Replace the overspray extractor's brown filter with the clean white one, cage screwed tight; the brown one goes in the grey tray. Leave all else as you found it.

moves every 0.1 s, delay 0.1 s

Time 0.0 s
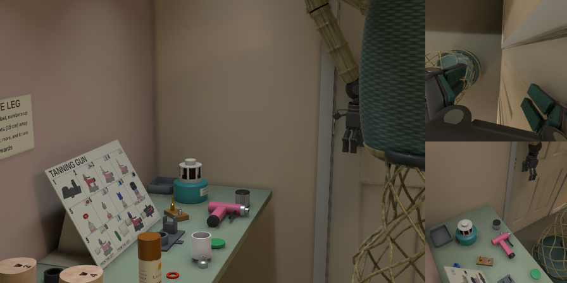C512 R633616752500600500550500586112e583449758

hold
B500500504
B500500516
B500500532
R498500499 B500500546
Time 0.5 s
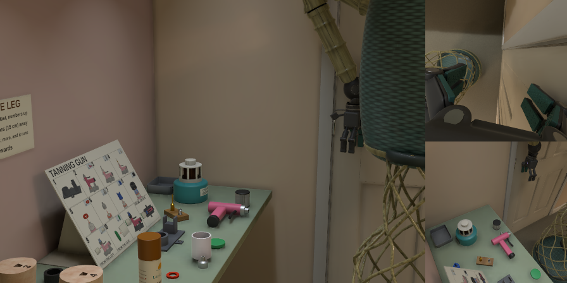C512 R627616751500600500546500589112e577449754

R497499499 B500500557
R498499499 B500500565
B500500571
B500500572
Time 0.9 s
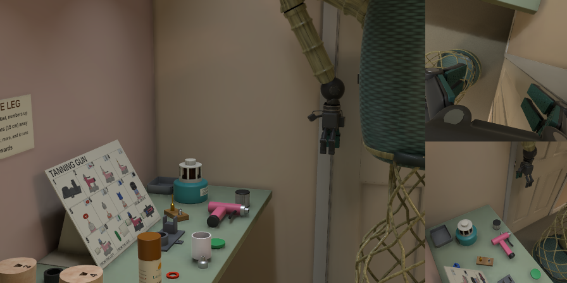C512 R606616746500600500531500595112e560449743

B500500568
B500500560
B500500550
B500500538
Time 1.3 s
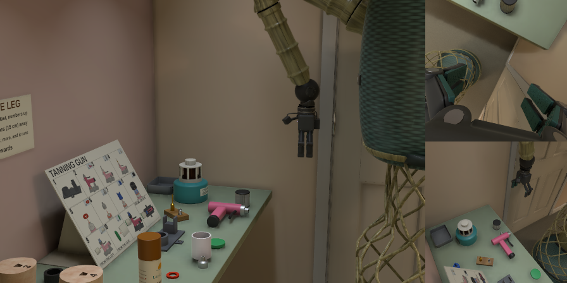C512 R582616734501600500513500599112e537449722

R501500500 B500500523
R501500501
R502500501
hold
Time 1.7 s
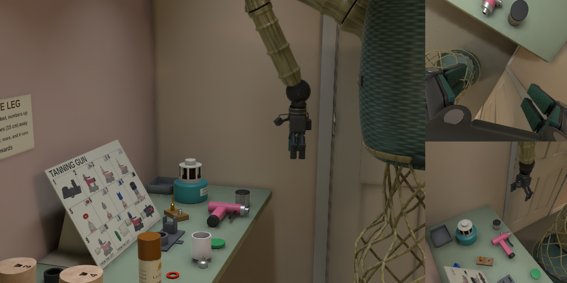C512 R576616730501600500507500600112e529449713

hold
hold
R490499502500504500500
R478498506500509500495
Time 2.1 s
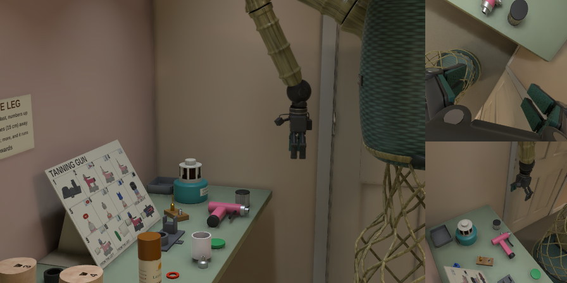C512 R576616730501600500508500600112e529449713

R467497509500514500500
R459496510500517500493
R455496511500518500500
R453495512500518500500
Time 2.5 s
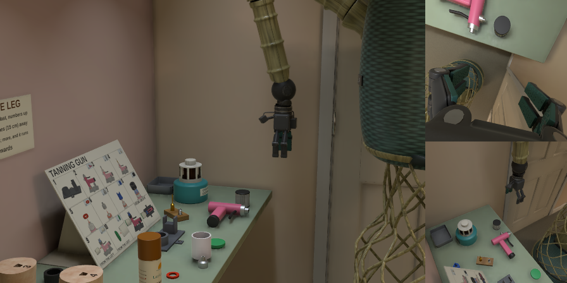C512 R561615734500600500529500596105e538440722

R453495512500518500500
R453496512500518501496
R454496512500518501500
R454496512500518500500
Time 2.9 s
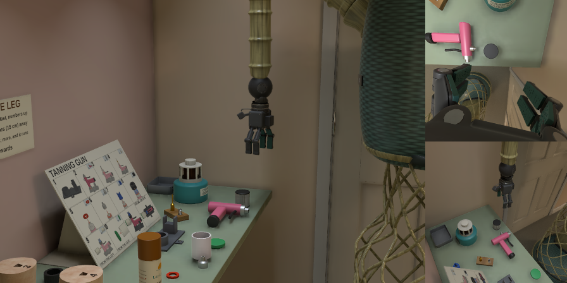C512 R540613739501600500554500584101e548435734

R454496512500519500497
R454496512500519501495
R453496512500518501500
R453496512500518501500e496508503
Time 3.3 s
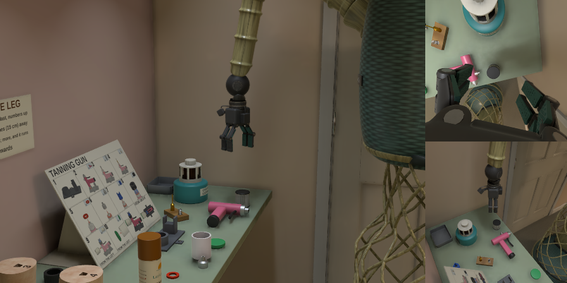C512 R520611744501600500575500566096e550437738

R454496511500518501500e493509501
R455496512501518500496e490511498
R454498512501518500500e487513496
R454502512500518501500e484518495
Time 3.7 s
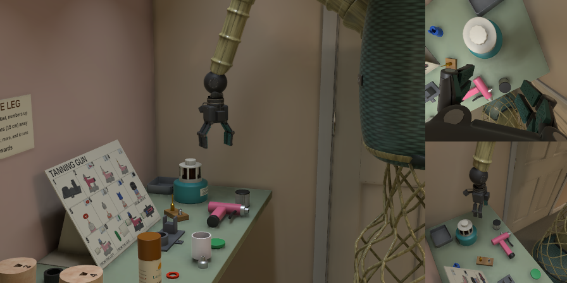C512 R500610749501600500590499543092e547441739

R455507511500518501500e482521494
R460511511500517501495
R468510508501514501500
R478508505501513501500
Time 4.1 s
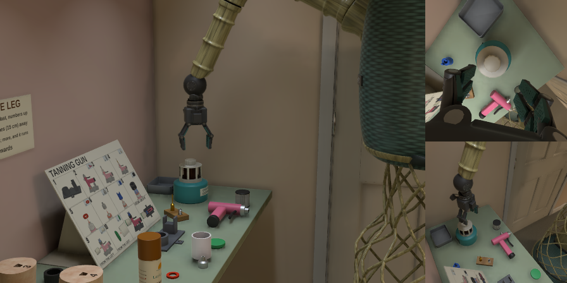C512 R481613754501600499598499518087e539450736

R490504502500520501500
R498501500500529501495
R500499500500538501500
R500499500500544500500
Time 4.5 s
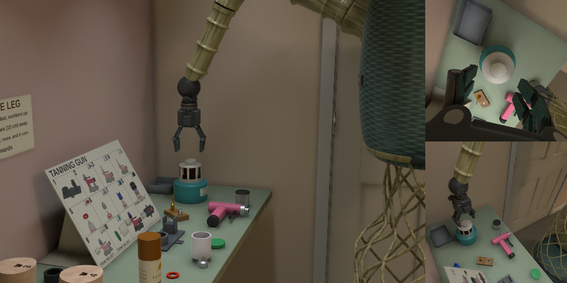C512 R477615755500600500599500483082e534454732

R500499499500547500500e488500476
R500499499501546500496
R501500500500538500500
R500500499500527500500
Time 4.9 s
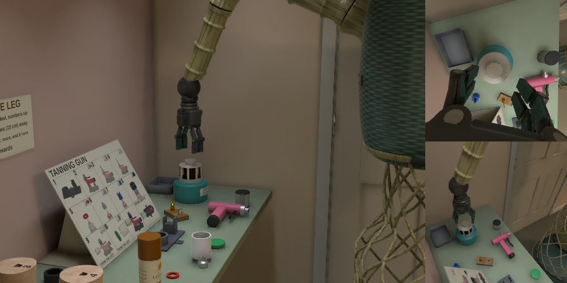C512 R477615755500600500561500421078e528455719

R500499500500515500500
R500499500
hold
hold
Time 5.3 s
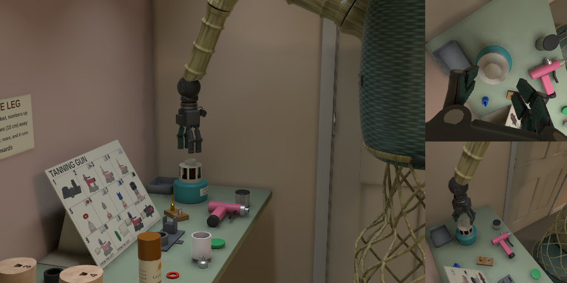C512 R477615755500600500550500413078e527455717

hold
hold
hold
R500499498
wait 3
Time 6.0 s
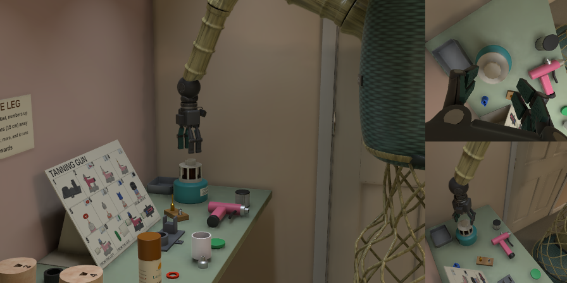C512 R477615754500600500550500414078e527455717

R502506506500500500492
R503513512
R503520511
R501523506500500500494
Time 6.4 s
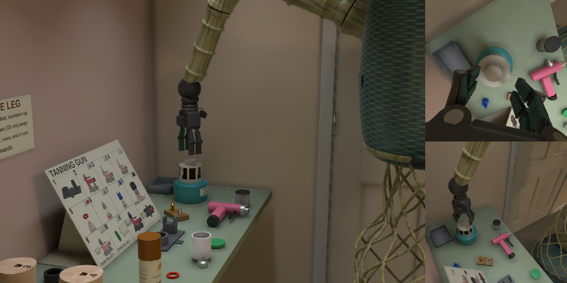C512 R478617757500600500550500414069e527457719

R500520501e496517508
R500515499501500500467e498512506
R501508499e499506503
R501503499e499503501
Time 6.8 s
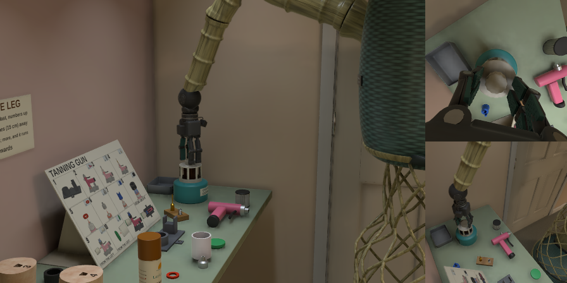C512 R478627758500600500550500414041e525465722

Re499501500
hold
hold
hold
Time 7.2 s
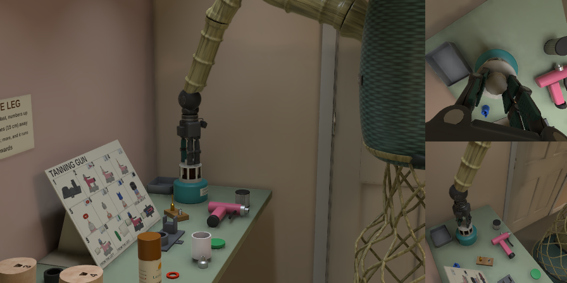C512 R478627758500600500550500414039e525464722

R501502499500499500500
R501504499500498500500
R501505499500495500500
R501505499500489500500
R501505500500483500500
R501505500500478500500
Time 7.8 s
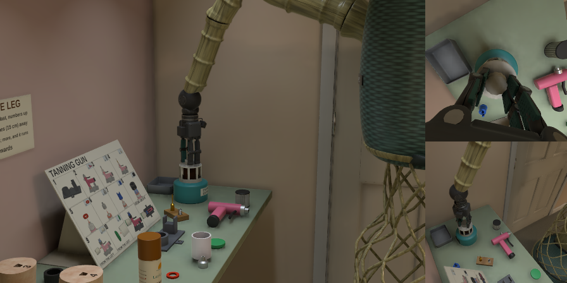C512 R478627758500600500560500420039e526465724

R501505500500475500500
R501505500500476500500
R501505500500484500500
R500505500500492500500
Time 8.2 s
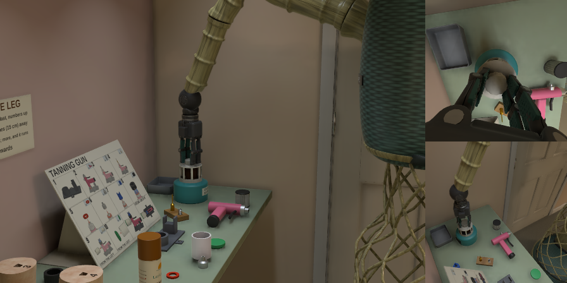C512 R478627758500600500579500439039e528464728

hold
hold
R501507500500495500500
R501508500500491500500
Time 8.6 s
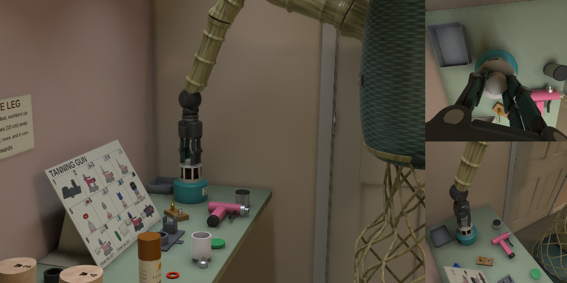C512 R478627758500600500580500440039e528464728

R501508500500486500500
R501508500500481500500
R501508500500479500500
R500509500500481500500
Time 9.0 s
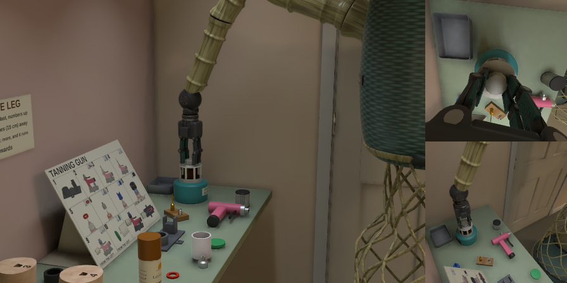C512 R478627758500600500591500458039e529464730

R500509500500488500500
hold
hold
R500507500500493500500
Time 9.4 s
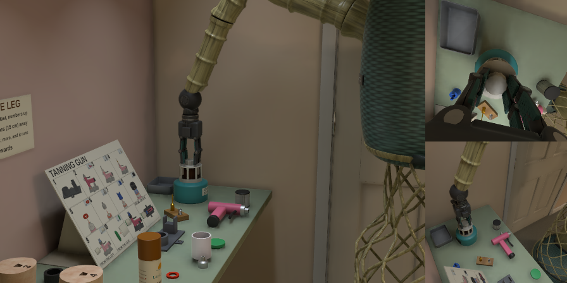C512 R478627758500600500596500471039e530464732

R500506500500484500500
R501506500500469499500
R501506500500456499500
R501506500500449499500e514508528
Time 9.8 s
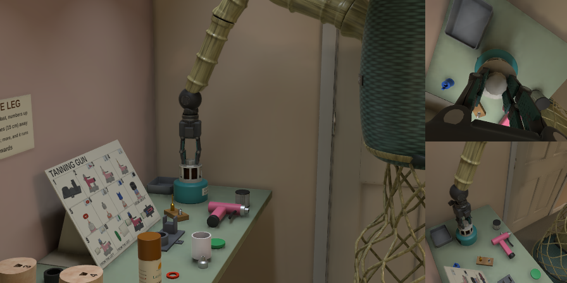C512 R478627758500600500600500503039e532464735

R501506500500445499500e516509530
R501506500500444499500
R500506500500444499500
R500506500500445499500
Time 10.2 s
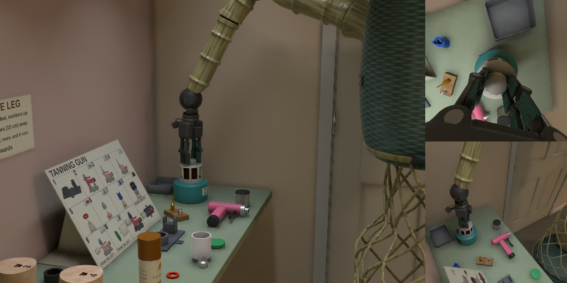C512 R478626758499600500559500580039e540466750

R500506499500444499500
R500506499501444499500
R501506499501445499500e516516525
R501507499501449499500
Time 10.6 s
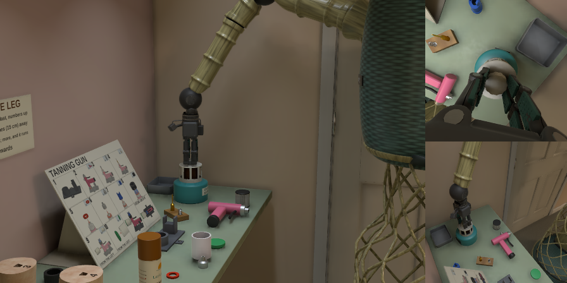C512 R478626758500600499493500600039e546469758

R501507499501457500500
R501507499501475500500
R501507499501490500500
hold
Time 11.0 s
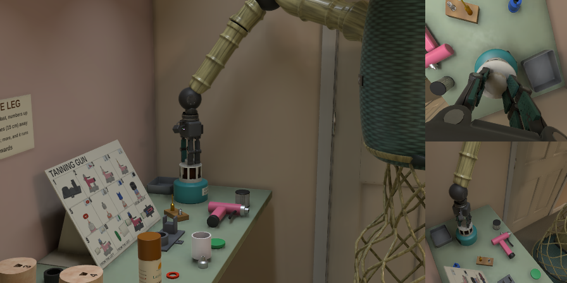C512 R478626759500600500446500584039e551474766

hold
R501504499
R501502499501501500515
R501500499501507500500
R501498499501515500500
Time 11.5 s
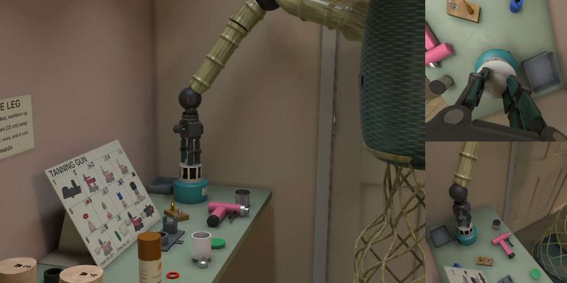C512 R478626759500600500445500584039e551473766

R501498499501530500500
R500498499500544500500e486488481
R500498499500552500500
R500498499501555500500e482488474
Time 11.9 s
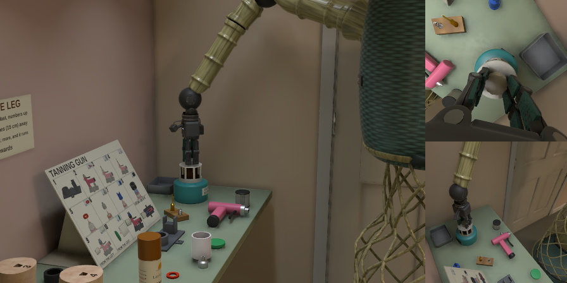C512 R478626759500600499484501599047e548470761

R500499499501555500500
R500499499500555500500
R500499499500555500500
R500500499500556500500
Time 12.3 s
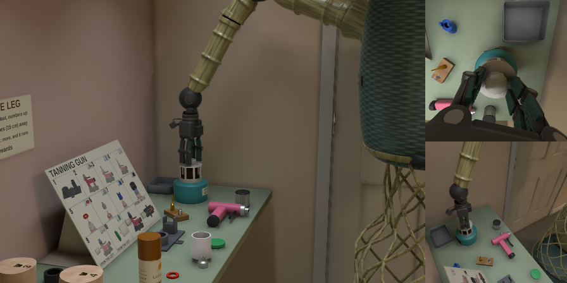C512 R478626759500600500570500572054e539465747

R500500499500555499500
R500499500500555500500e485497475
R500499500500555500500
R501500499500555500500
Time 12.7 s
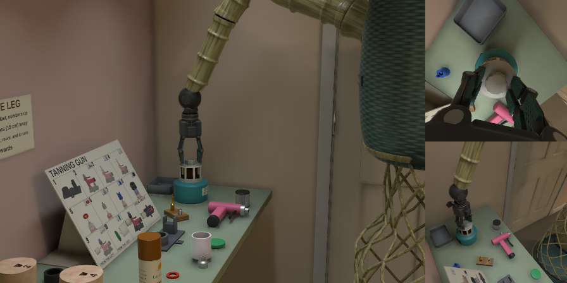C512 R478626758500600500600500508054e533463738

R500501499500555500500
R500501499500555500500e487502475
R500500499500555500500
R501500500500555500500
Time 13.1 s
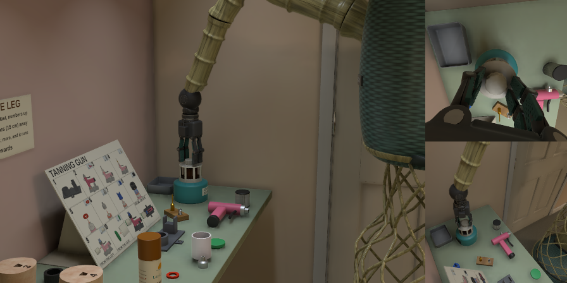C512 R478626758500600500573500431054e528464727

R500500500500555500500
R500501499500555500500e487507473
R500500499500555500500
R500500499500553500500
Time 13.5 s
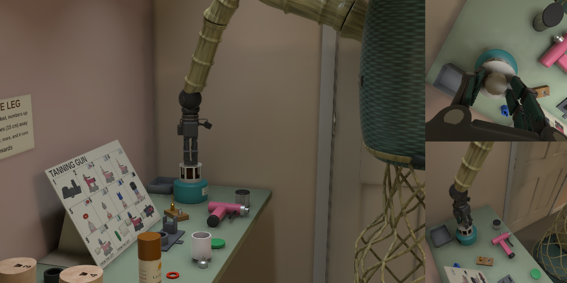C512 R478626758500600499488499401054e521467712

R500501499500549500500
R500501499501542500500e487514467
R500500500501524500500e491510475
R500500499500508500500
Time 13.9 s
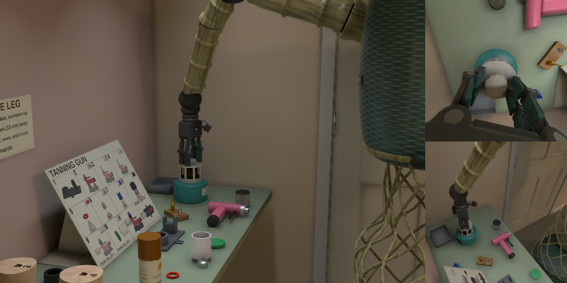C512 R478627758500600500432500426054e517470702

hold
hold
hold
R500499499
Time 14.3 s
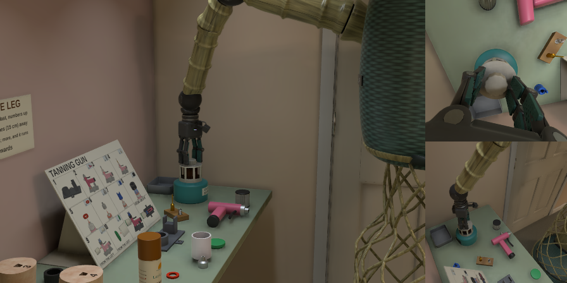C512 R478627759500600500427500431054e516472699

R500499499500496500475
R501499500500490500500
R501500500500479500500
R500500500500465500500
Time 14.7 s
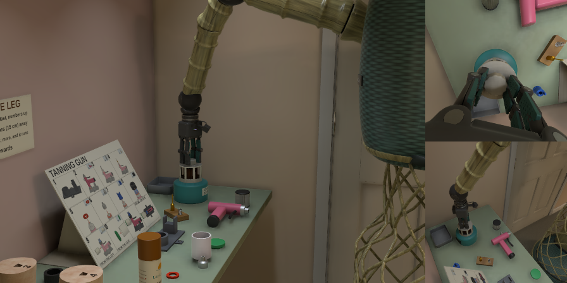C512 R478627758500600500432500427039e516471701

R500501500500454500500
R500502500500449500500
R500502500500447500500
R500503499500446500500
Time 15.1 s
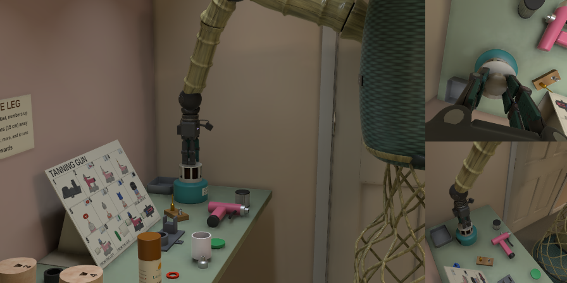C512 R478627758500600500487500401039e520468710

R500503499500447500500
R500504499500446500500
R500505499500447500500
R500505499500447500500e513500529
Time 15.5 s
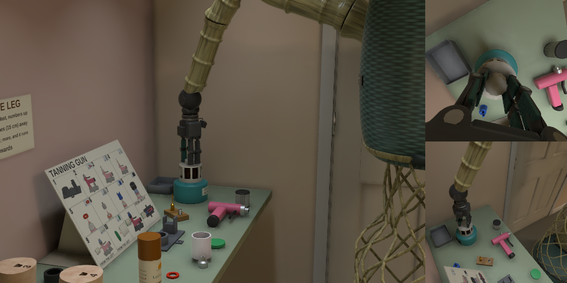C512 R478627759500600500570500429039e526465723

R500506499500447500500e514501530
R500506499500446500500
R501507499499446500500
R501507499499447500500
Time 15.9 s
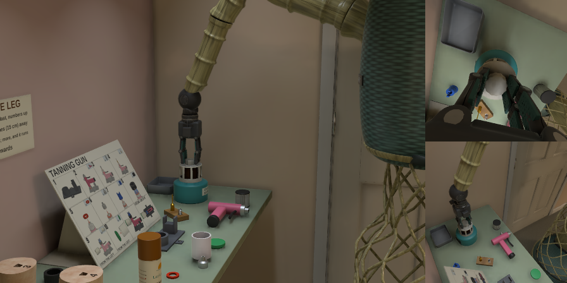C512 R478626759500600501600500499039e531464735

R501507499499447500500
R501507499499447500500
R501508499499447500500
R501508499500447499500e516513530
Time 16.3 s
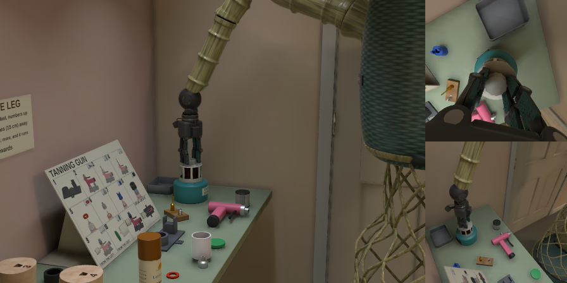C512 R478626759500600501571500571039e537465745

R501508499500447499500e517513530
R502508499500447499500e516513527
R502508499500447499500e515515525
R502508499500447499500
